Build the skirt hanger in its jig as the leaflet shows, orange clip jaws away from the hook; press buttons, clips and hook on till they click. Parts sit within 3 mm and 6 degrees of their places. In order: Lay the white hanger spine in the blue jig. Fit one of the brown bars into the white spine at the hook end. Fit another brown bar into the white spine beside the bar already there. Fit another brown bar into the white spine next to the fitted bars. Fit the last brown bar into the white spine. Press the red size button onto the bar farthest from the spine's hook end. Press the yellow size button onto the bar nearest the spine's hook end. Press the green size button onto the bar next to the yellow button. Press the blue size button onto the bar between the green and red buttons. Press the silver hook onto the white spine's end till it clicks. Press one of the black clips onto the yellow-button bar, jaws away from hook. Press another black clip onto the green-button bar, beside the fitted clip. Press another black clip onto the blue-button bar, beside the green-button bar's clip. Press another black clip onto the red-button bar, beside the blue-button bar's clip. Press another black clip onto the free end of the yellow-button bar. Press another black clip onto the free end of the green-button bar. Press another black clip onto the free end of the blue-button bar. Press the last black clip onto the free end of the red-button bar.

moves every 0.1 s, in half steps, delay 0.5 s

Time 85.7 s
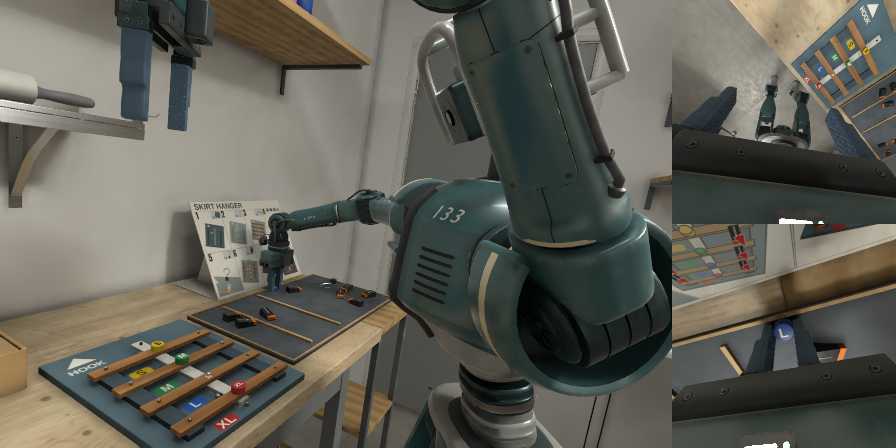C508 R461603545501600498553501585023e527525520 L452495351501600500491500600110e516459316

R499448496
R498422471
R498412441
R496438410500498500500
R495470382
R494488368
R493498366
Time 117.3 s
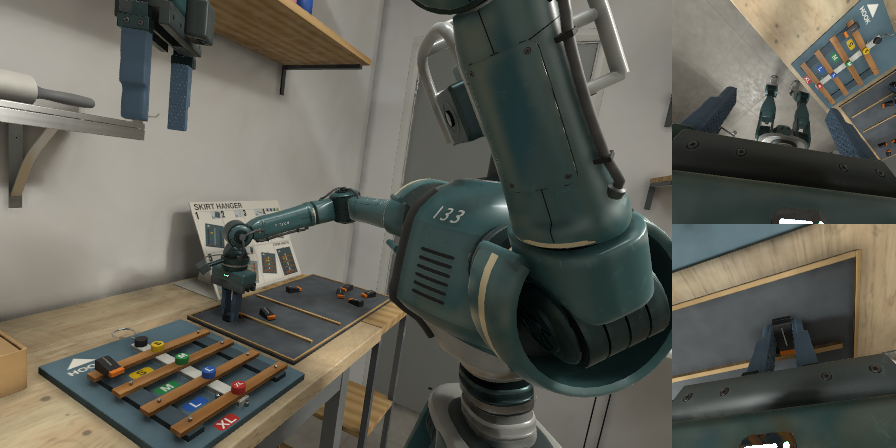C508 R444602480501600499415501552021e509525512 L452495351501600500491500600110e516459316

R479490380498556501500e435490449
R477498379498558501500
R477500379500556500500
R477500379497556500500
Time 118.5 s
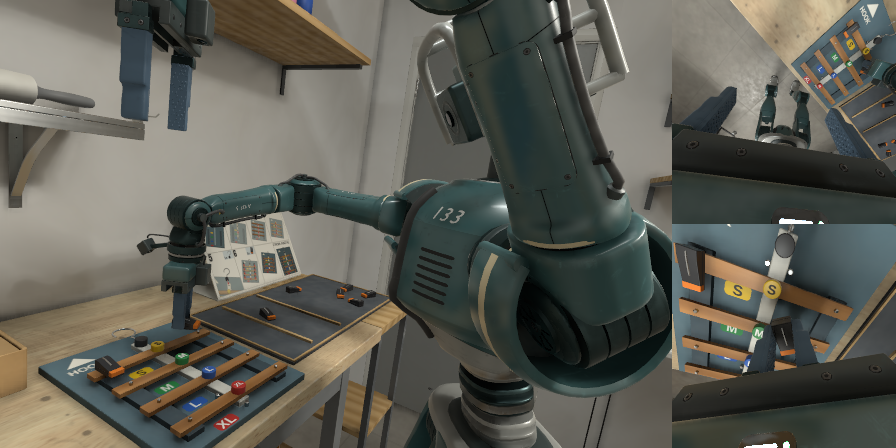C508 R433584419501600500504500600021e477519476 L452495351501600500491500600110e516459316

R497524492498510501500
R500508500
hold
hold
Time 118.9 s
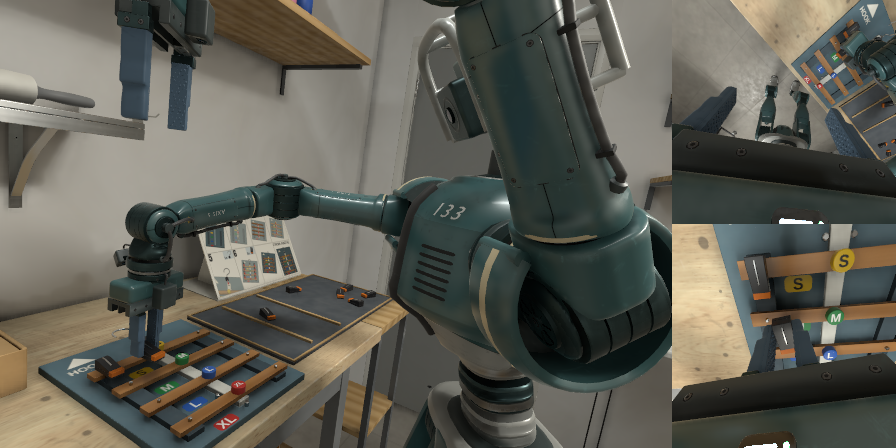C508 R429588395501600500543500590021e471523455 L452495351501600500491500600110e516459316

R498506501503500498500
R497512502506498495500
R498514501
R500516500502500499500
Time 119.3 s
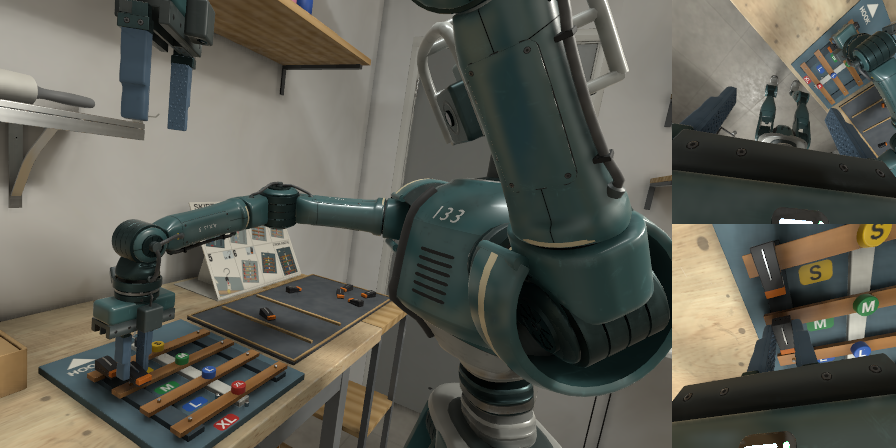C508 R429592393500600499549501587021e471524454 L452495351501600500491500600110e516459316

R501530502
R501542502
R501538502
hold
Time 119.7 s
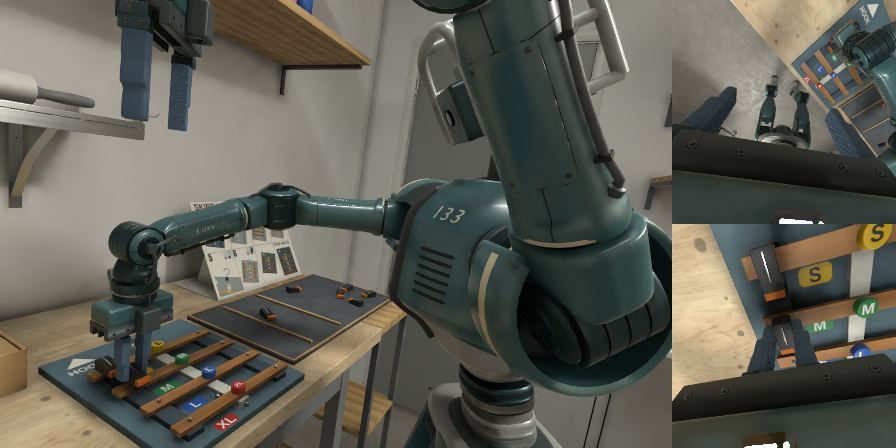C508 R428594393503600502548497588021e471525451 L452495351501600500491500600110e516459316

hold
hold
R500520503
R500506503
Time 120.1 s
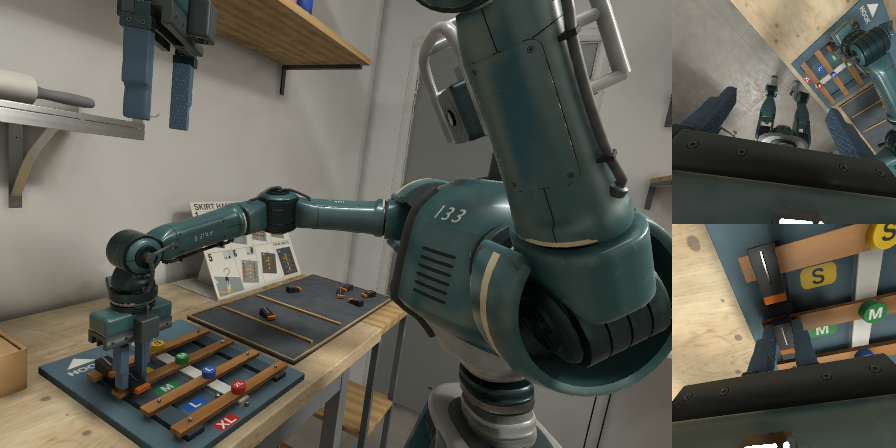C508 R428596393502600501548498588021e471527451 L453495351500600500491500600110e516459316

R500502503
R501502502503500500514
hold
hold
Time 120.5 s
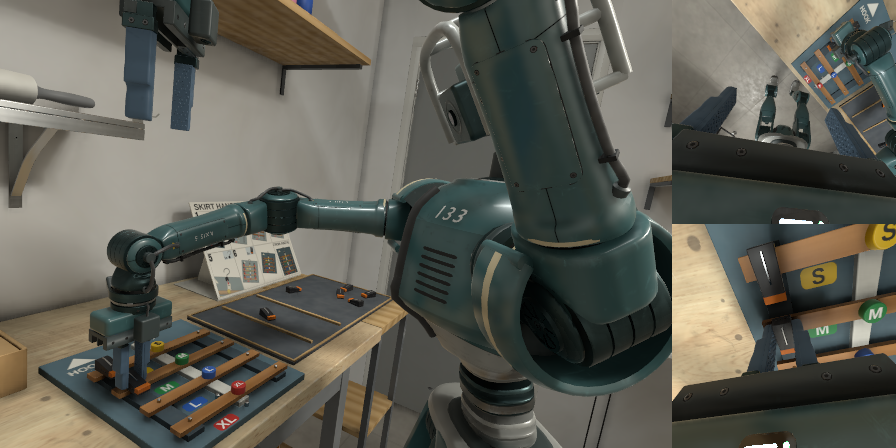C508 R428596393502600501548498588021e471527451 L453495351500600500491500600110e516459316

hold
hold
hold
R498478501
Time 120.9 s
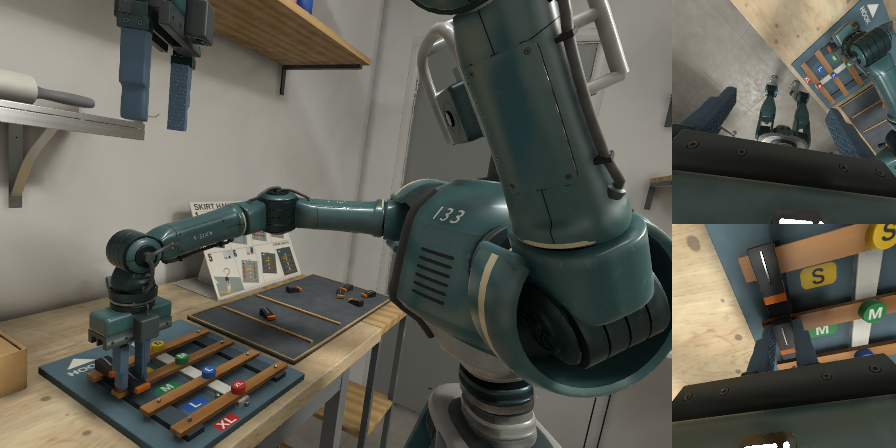C508 R428596393502600502548497588031e471527451 L452495351501600500491500600110e516459316

R502454509
R515444539500504500500
R529448574499508498500
R536466599497512500500
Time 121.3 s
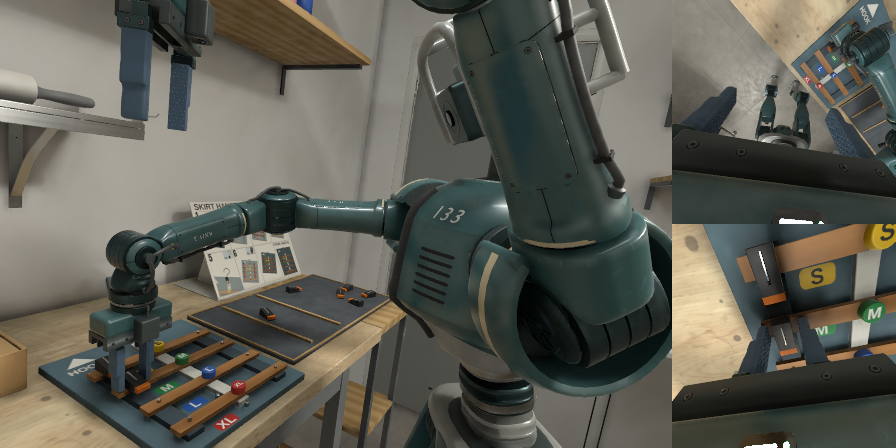C508 R428596393503600502548497588035e471527451 L452495351501600500491500600110e516459316

R540488611498512501500e539480616
R542498617500512500500
R543500615499512498500
R543502618499512498500
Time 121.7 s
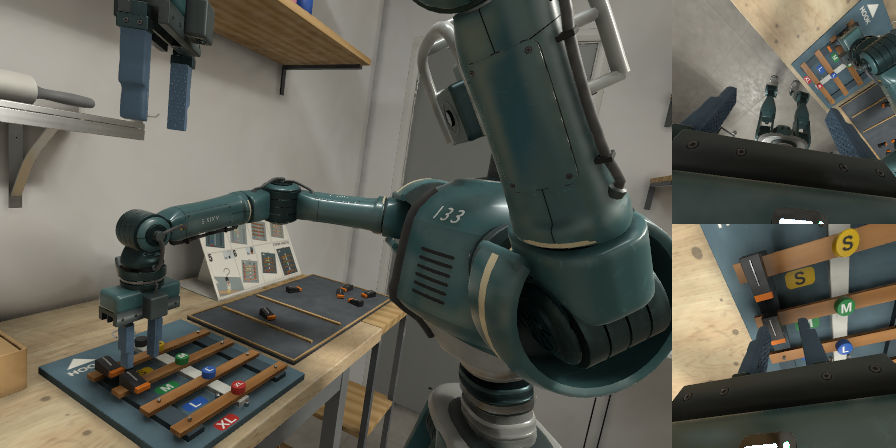C508 R432584404502600502552497586035e473520462 L452495351501600500491500600110e516459316

R542502617500510500500
R542502617500510500500
R543502615500512500500
R542500614500512500500
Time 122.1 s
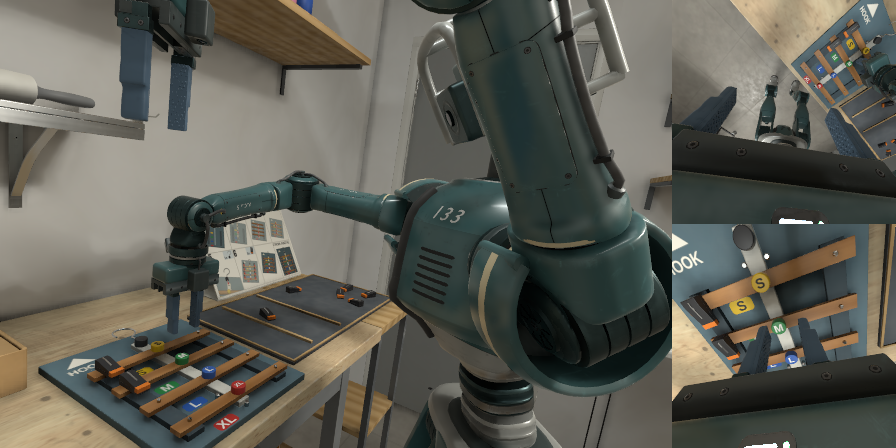C508 R440584427502600501559499581035e483518487 L452495351501600500491500600110e516459316

R542500617502512499500
R542500614502510499500
R543502615500510500500
R541510612500512500500
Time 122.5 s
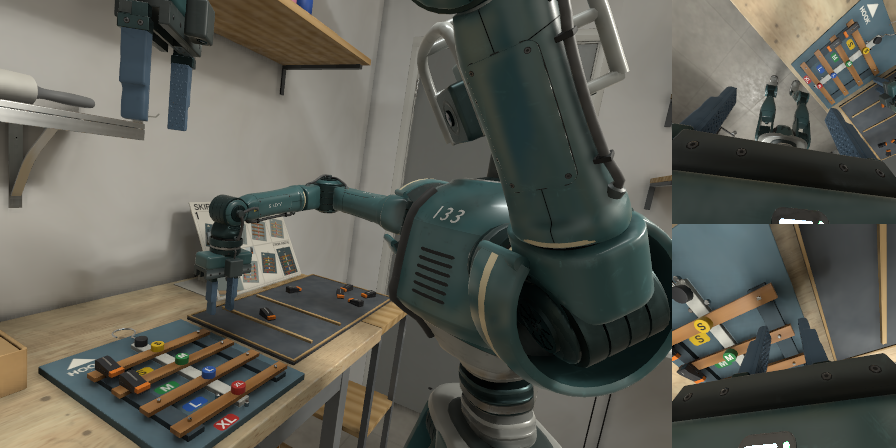C508 R450584452501600500565500576035e501519507 L452495351501600500491500600110e516459316

R538520602500512500500
R524530567
R510536533500504500500
R503526510
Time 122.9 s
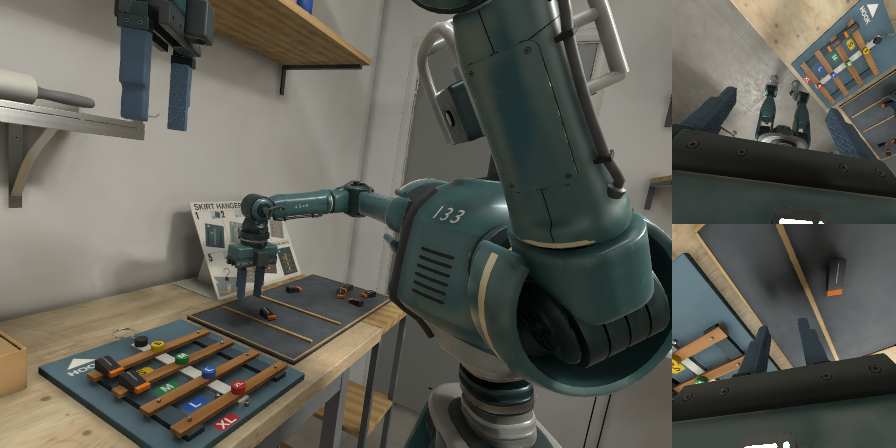C508 R460584481501600499572500569035e522521518 L452495351501600500491500600110e516459316

hold
hold
hold
R498520497
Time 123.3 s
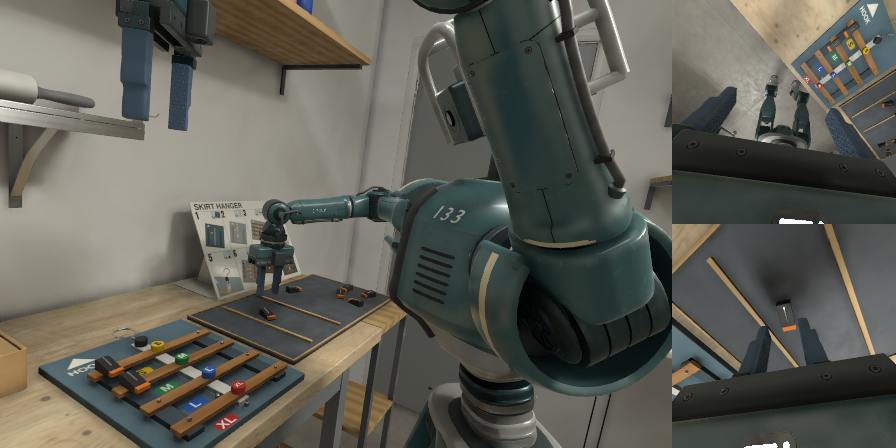C508 R465590494500600499576501565035e534523522 L453495351501600500491500600110e516459316

R499540496502498499500
R500546497
R499540498
R499528498
R500518500
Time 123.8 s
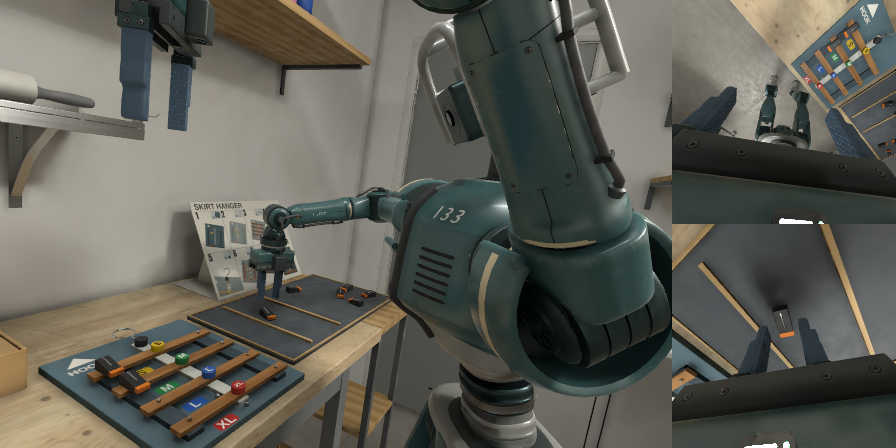C508 R465591494500600499576501565035e533523521 L452495351501600500491500600110e516459316

hold
hold
R500500500501500502477
hold
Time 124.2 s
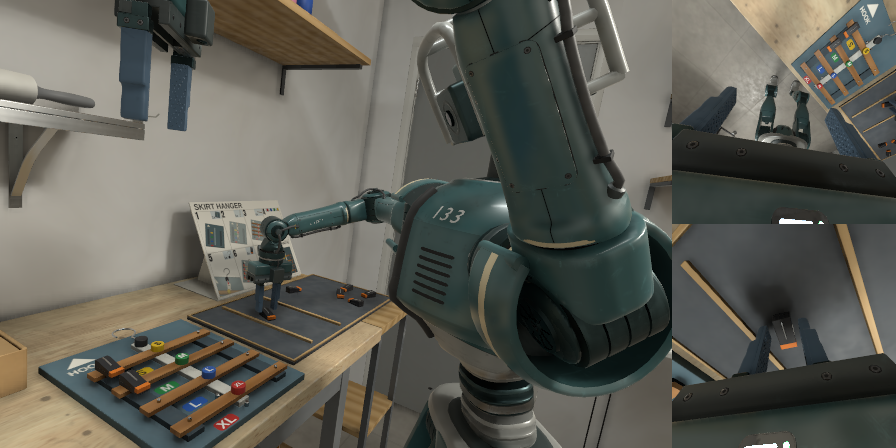C508 R465601493501600499575500566035e531524521 L452495351501600500491500600110e516459316

hold
hold
hold
hold
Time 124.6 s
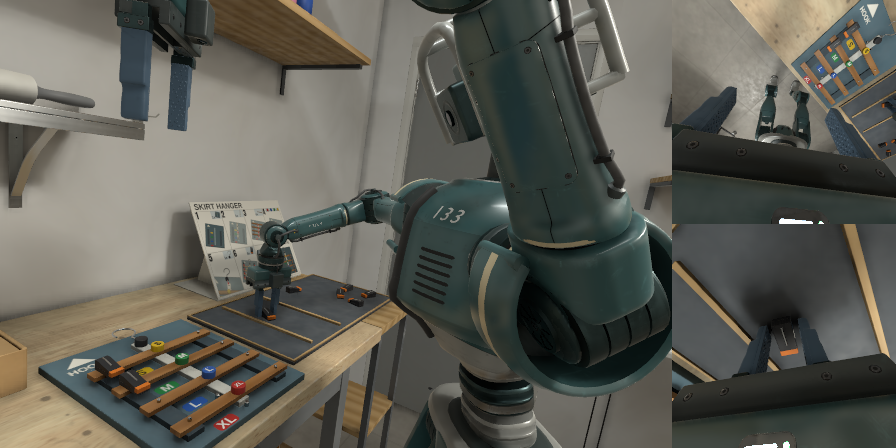C508 R465602493501600500575500566030e530524521 L452495351501600500491500600110e516459316

R500474500
R501448494
R496426468499496498500
R487416437499490498500
R480438405500488500500e446482486 Le498500501
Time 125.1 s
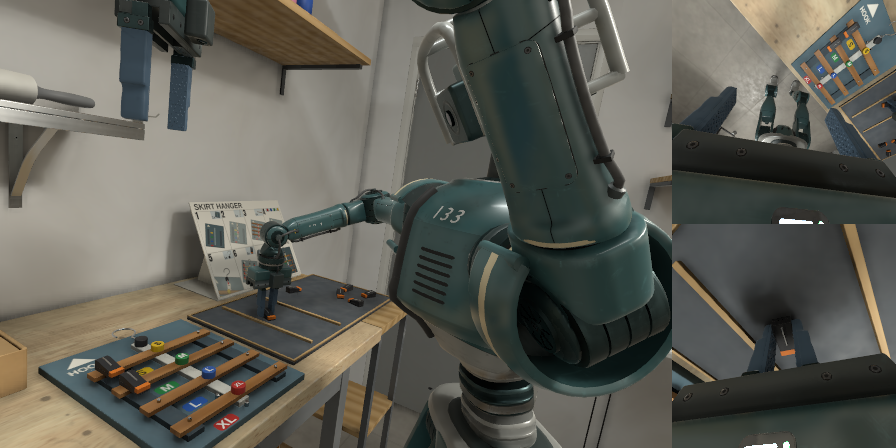C508 R465602493500600500575500566021e531524521 L452495351501600500491500600110e516459316

R477472381500490500500
R474490371500490500500
R474500371500490500500
R474500371498488501500
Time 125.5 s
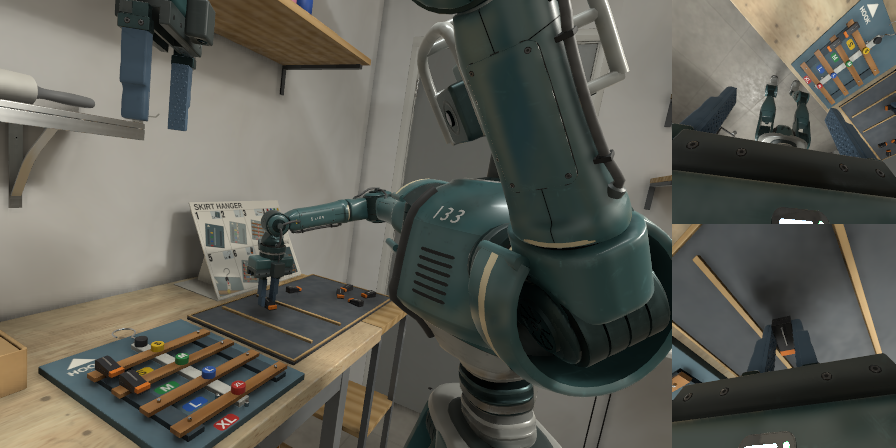C508 R464590489500600500574500567021e530523521 L453495351501600500491500600110e516459316

R476500370498488501500e406488434
R476500370498490501500e409490424
R474500371498490501500e414492412 Le500500500
R476502370498488501500
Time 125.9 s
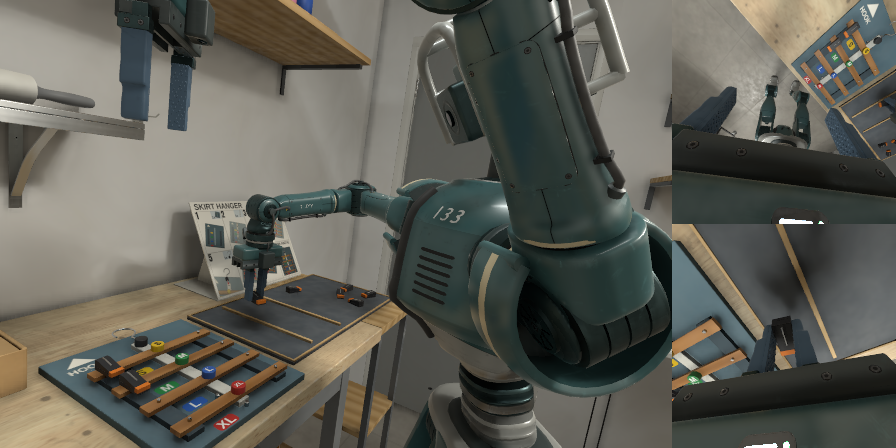C508 R459584463501600501568499573021e510519513 L452495351501600500491500600110e516459316

R475500373500488500500
R476498370500490500500
R476500374498490501500
R475510376498488501500
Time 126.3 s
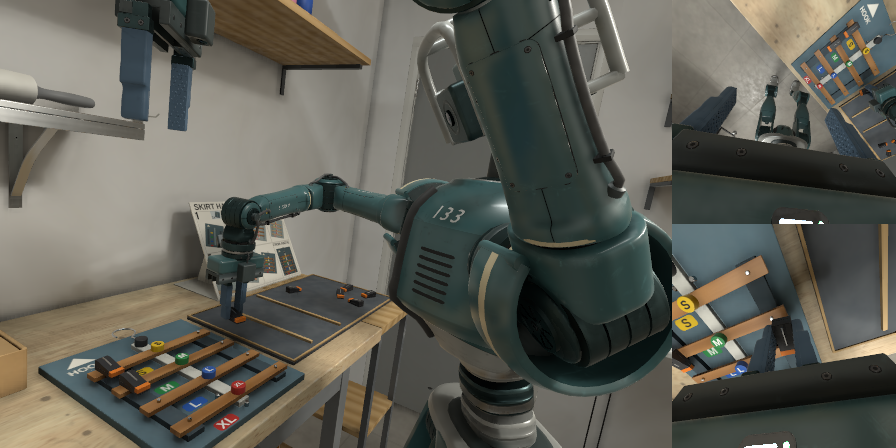C508 R453583434500600500562500579021e489517495 L452495351501600500491500600110e516459316

R478522386498490501500
R486536423498492501500
R492542466
R497530492498498501500
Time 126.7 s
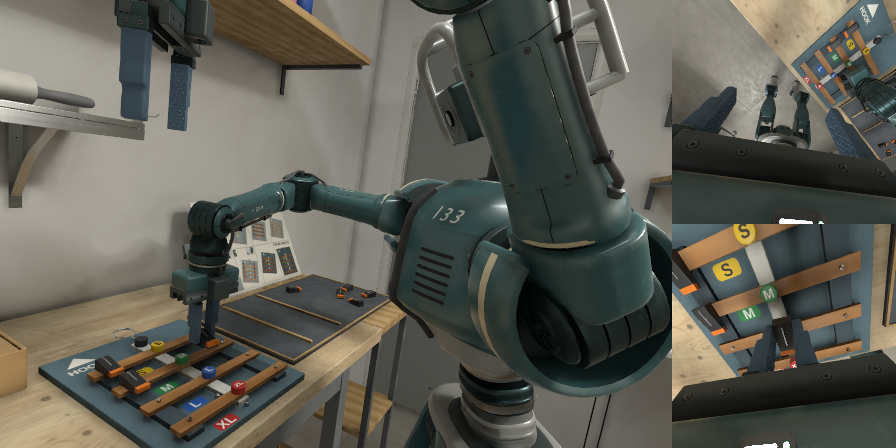C508 R448584406501600501555499584021e475518471 L452495351501600500491500600110e516459316

R498510501
hold
hold
R497508502
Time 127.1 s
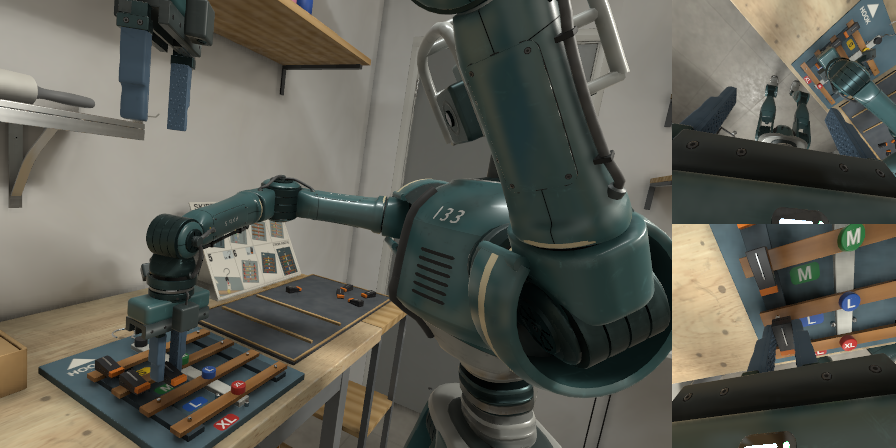C508 R444591384500600500549500587021e471523454 L452495351501600500491500600110e516459316

R494514502503500500500
R497516500
R500516500e500498497
R501530502
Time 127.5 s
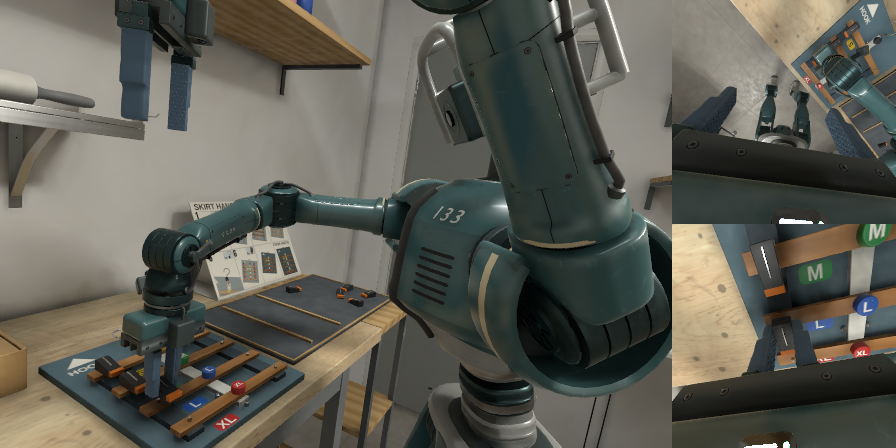C508 R444592384500600500549500587021e471524454 L452495351501600500491500600110e516459316

R500542500
R500538500
hold
hold
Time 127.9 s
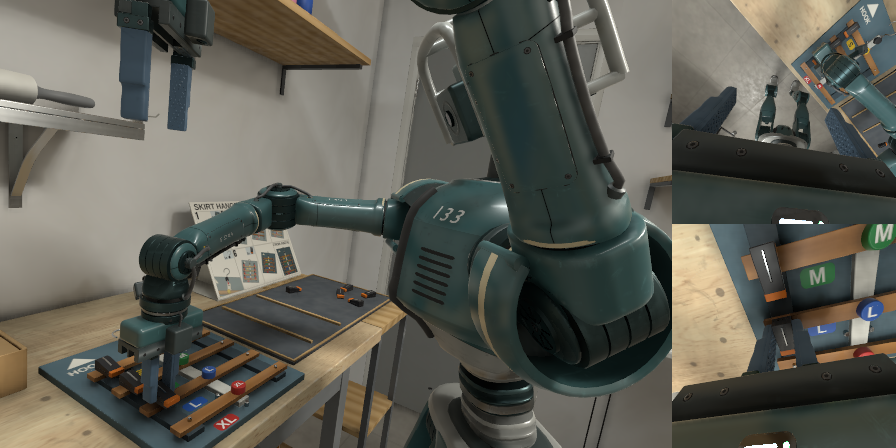C508 R444595385500600501549499587021e471524452 L452495351501600500491500600110e516459316

hold
R501520502
R501504502
R501500502
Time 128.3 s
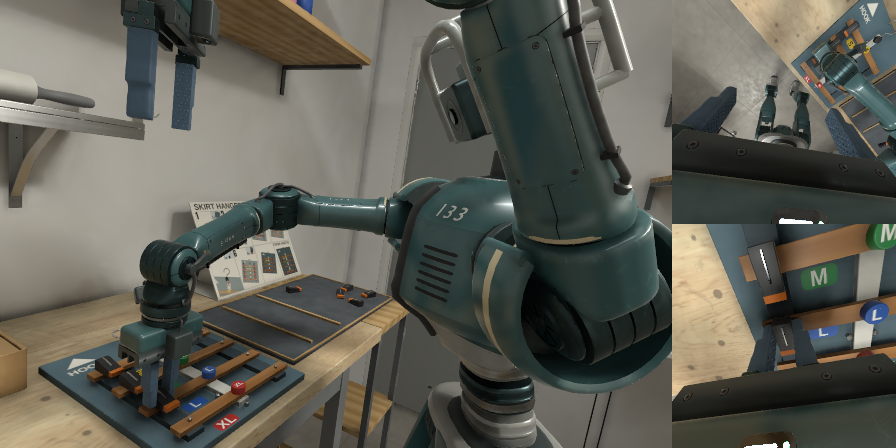C508 R443596385499600501549500587021e471525452 L453495351500600500491500600110e516459315

R501500502500500500514
hold
hold
hold
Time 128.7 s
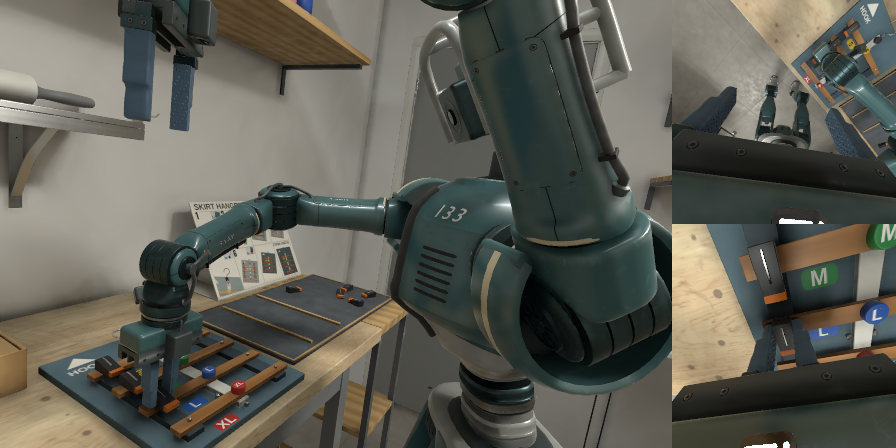C508 R443596385500600501549499587021e471525452 L452495351501600500491500600110e516459315

hold
hold
R500478500
R502454506500496500500
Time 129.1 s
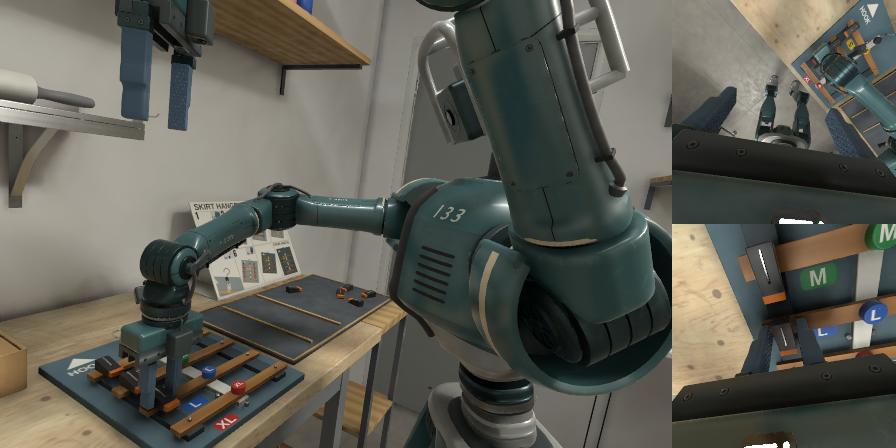C508 R444596385500600501549499587035e471525453 L452495351501600500491500600110e516459316

R508440540500488500500
R515442579500480500500
R519462607499476498500
R521486620499474498500
R525498624500474500500
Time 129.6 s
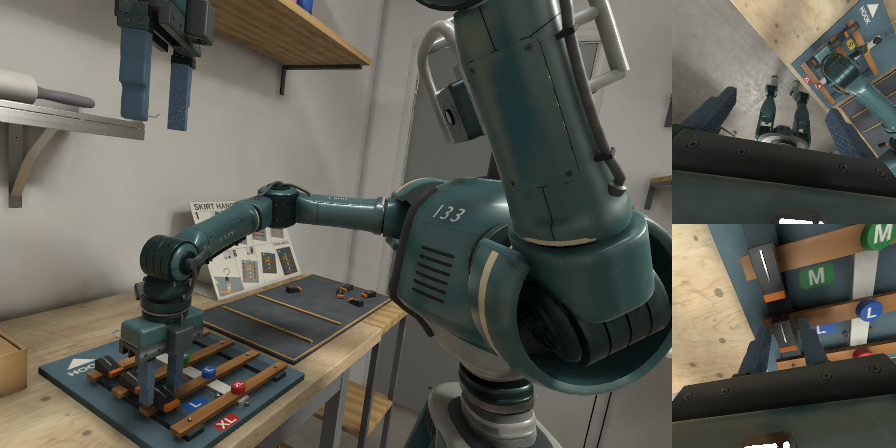C508 R444591385500600501547499588035e471522454 L452495351501600500491500600110e516459316

R525500624502474499500
R524500626502472499500
R522502624500472500500
R524502626500472500500
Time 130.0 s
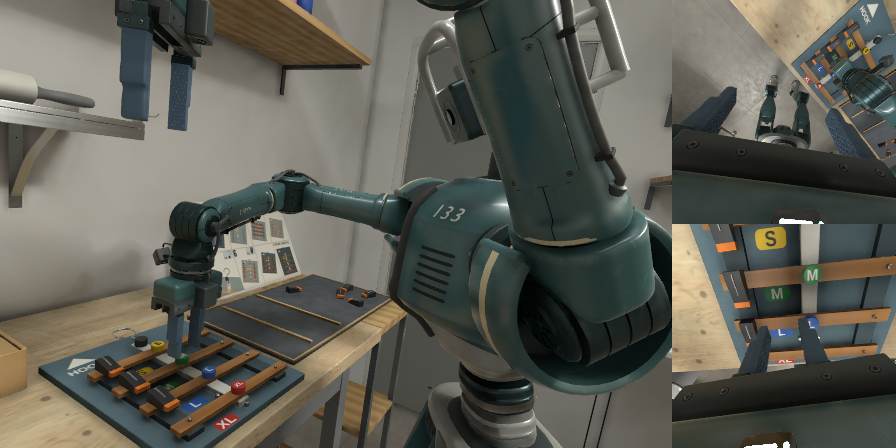C508 R448583410500600500529500596035e477517475 L452495351501600500491500600110e516459316

R525500624502474499500
R525500624503474500500
R524502623503474500500
R524502623502472499500
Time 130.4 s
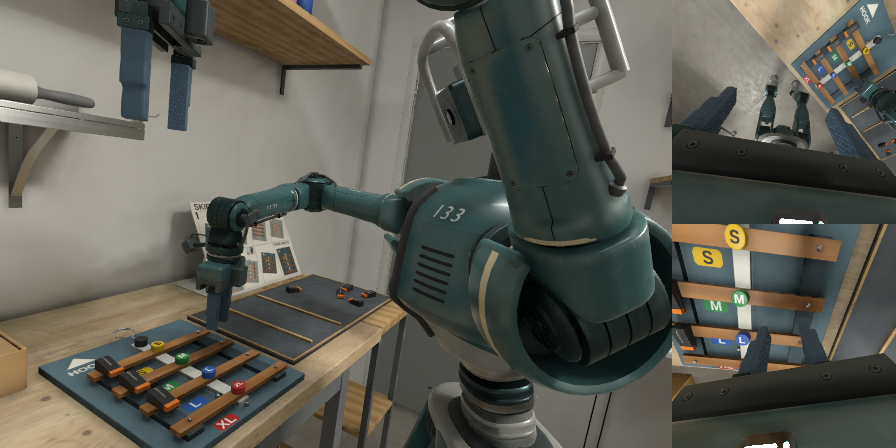C508 R453583434499600499511501599035e492518499 L452495351501600500491500600110e516459316

R525500624502472499500
R524500623500474500500
R522500624500472500500
R524502623502472499500
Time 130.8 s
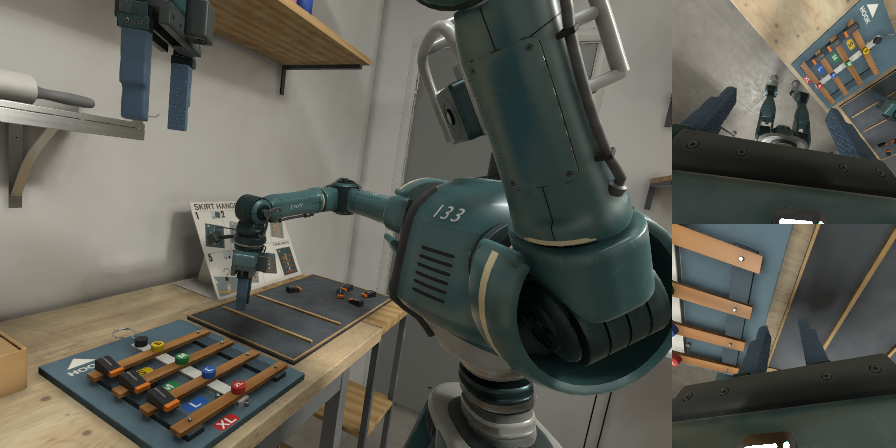C508 R458583462499600500491500600035e513520514 L452495351501600500491500600110e516459316

R525502624502472499500
R524500623502472499500e552510505
R524500623502472499500e541512501
R524500623500472500500e530508500
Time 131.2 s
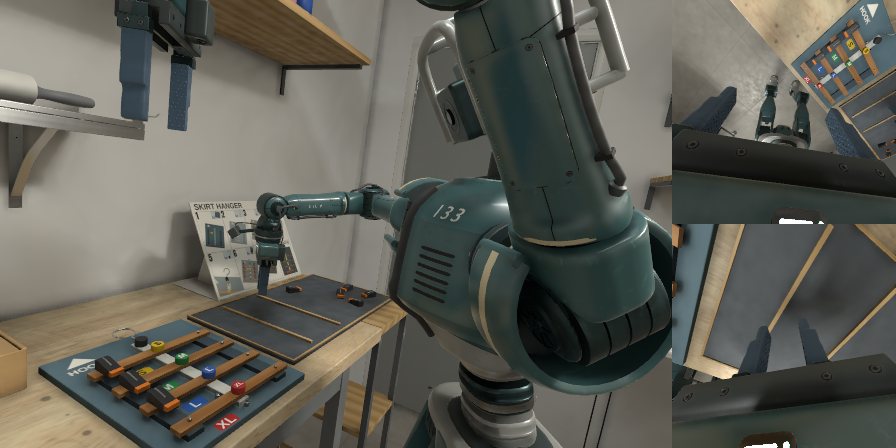C508 R464583493499600499468501595035e532522521 L452495351501600500491500600110e516459316

R526502622500474500500e519502498
R524510620502474499500e507500500
R521522610502474499500e496500498
R515536572502480499500e492502499
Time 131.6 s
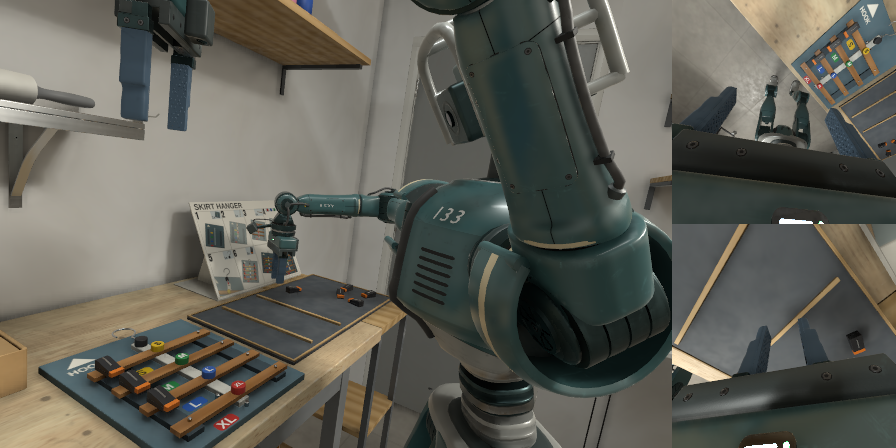C508 R469583517500600499451501587035e544524523 L452495351501600500491500600110e516460316

R506540534503488500500
R500526510
R498508501
hold
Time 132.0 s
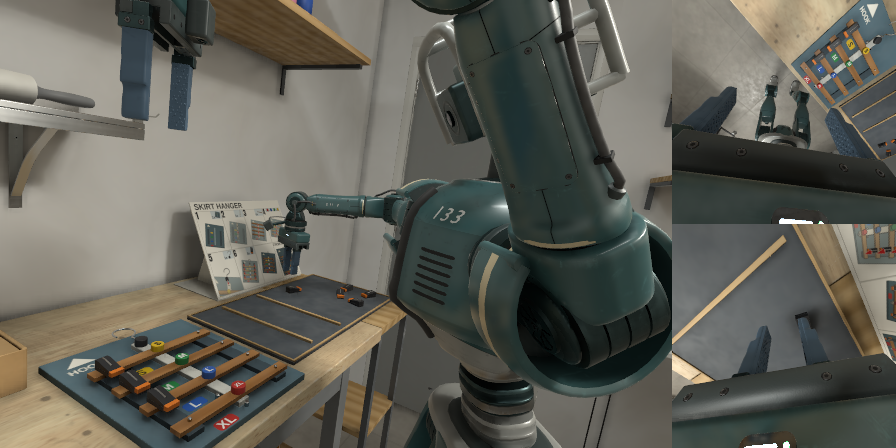C508 R474586543500600498435502576035e546524523 L453495351501600500491500600110e516459316

hold
R499520498498500501500
R498538497
R499544498
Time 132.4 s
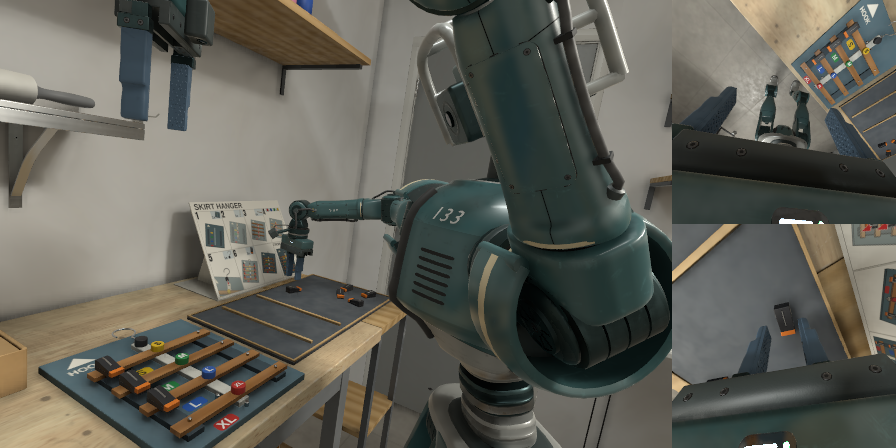C508 R475591548500600499431501573035e545524523 L452495351501600500491500600110e516459316

R499540498
R500530500
R500516500
R500508500
hold
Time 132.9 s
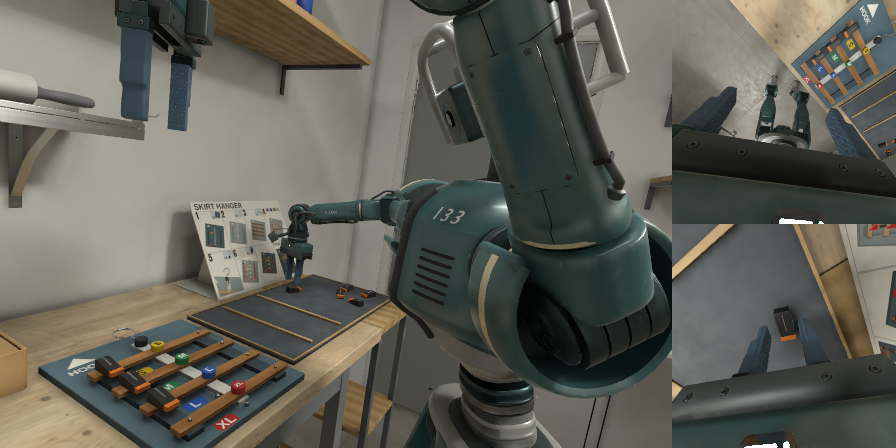C508 R475598547500600498431501573035e543524523 L452495351501600500491500600110e516459316

hold
R500498500500498500477
hold
R500500500
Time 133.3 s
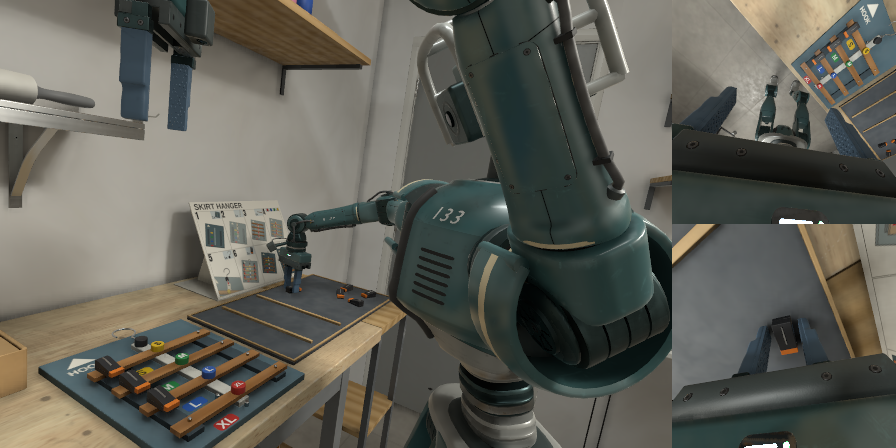C508 R475602547500600498431501573035e542524523 L452495351501600500491500600110e516459316

hold
hold
hold
hold
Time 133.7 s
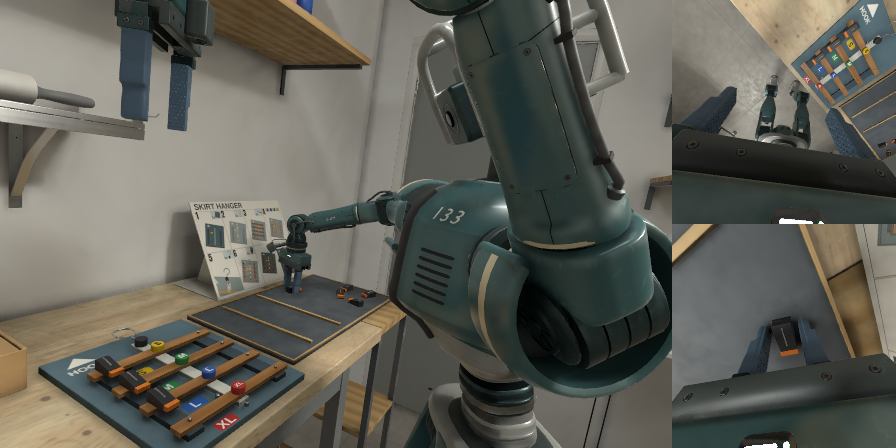C508 R475602547500600498431501572030e542524523 L452495351501600500491500600110e516459316

hold
R500478500500502500500
R500452497500504500500
R499428476500510500500
R494416449500518500500
R491434416500524500500
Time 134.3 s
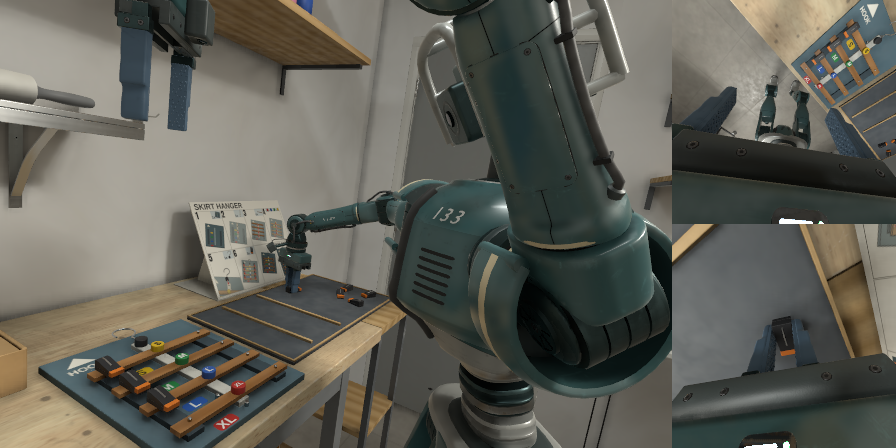C508 R475602547500600498431501572021e542524523 L452495351501600500491500600110e516459316

R489466390500524500500e510506497
R487488379499524498500
R486498374497526500500
R488502376497526500500
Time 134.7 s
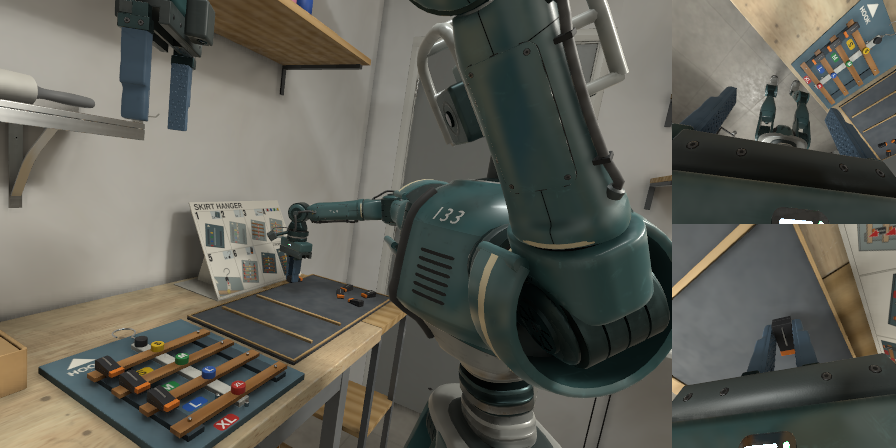C508 R474588542499600499437500577021e547524523 L452495351501600500491500600110e516459316

R488502373498526501500
R486500374498524501500
R488500376499524498500
R488502376499526498500
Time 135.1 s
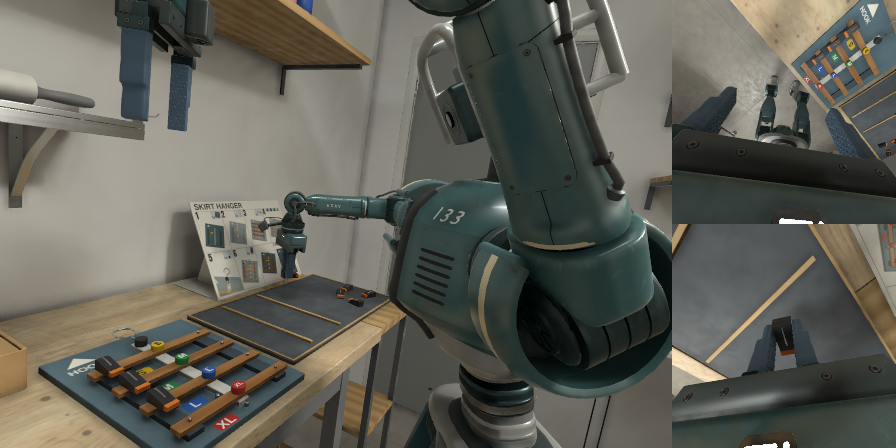C508 R472583516499600499453500588021e547524523 L452495351501600500491500600110e516459316

R488500376497526500500e421486483 Le500498500
R488500376498526501500
R486498377500526500500
R488502373499526498500
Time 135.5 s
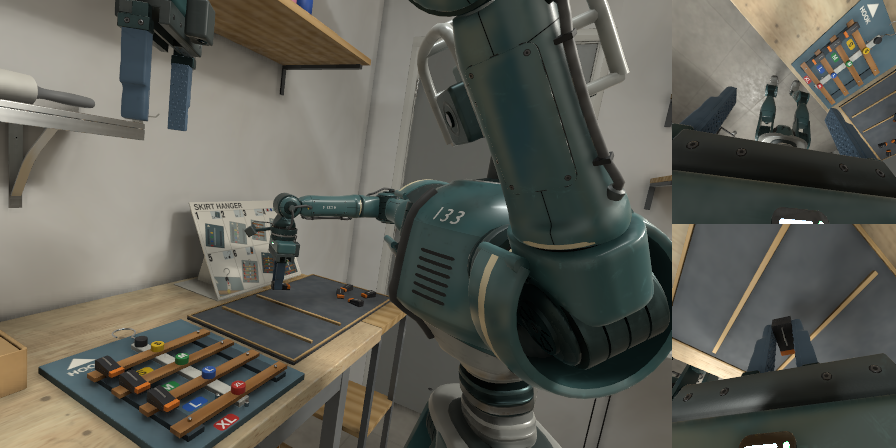C508 R469583485500600500472500596021e537523522 L452495351501600500491500600110e516459316

R488500376497526500500
R488498376497526500500e401484430
R489498375500526500500
R488500376500526500500
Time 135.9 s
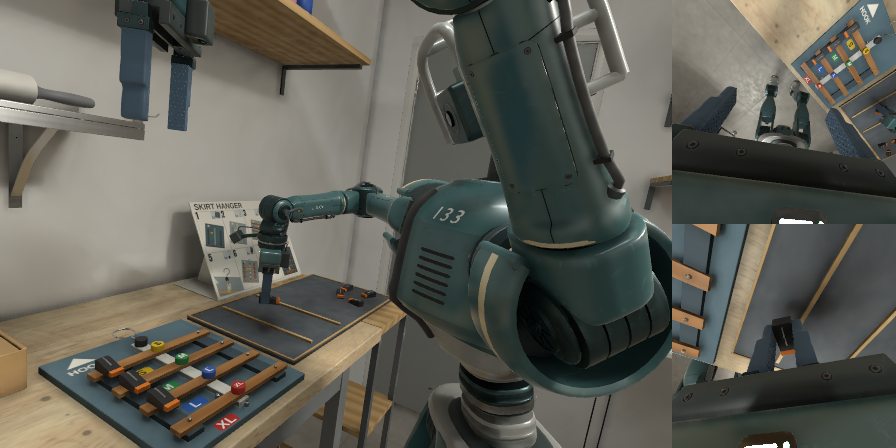C508 R466583458500600500491500600021e517520516 L453495351501600500491500600110e516459316

R488500373497526500500
R488500376497526500500
R488500376500526500500
R489500377500526500500
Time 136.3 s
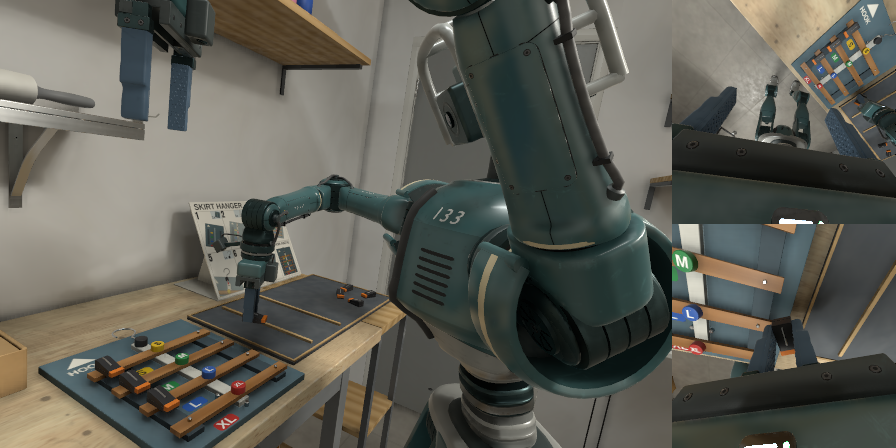C508 R464583434500600500508500600021e495517501 L452495351501600500491500600110e516460316

R490502376498526501500e459496385
R489512380498524501500
R488526393498522501500
R493538432498516501500
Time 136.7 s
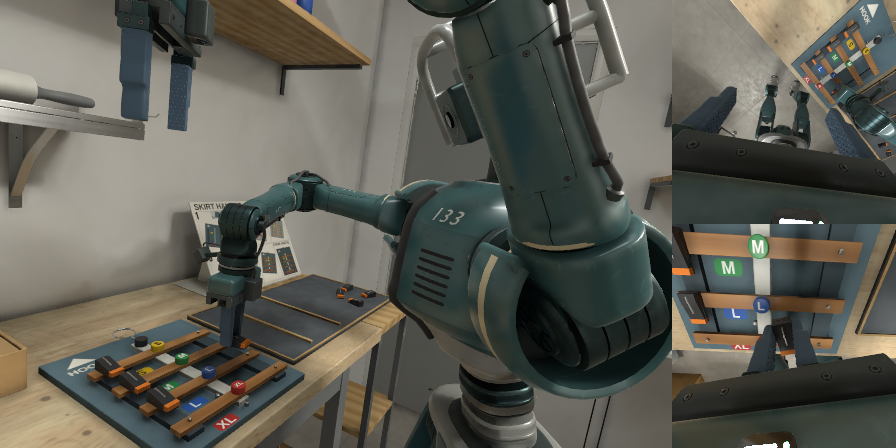C508 R462583406501600500528500596021e478517478 L452495351501600500491500600110e516460316

R496544472498510501500
R496528495
R498510501
hold
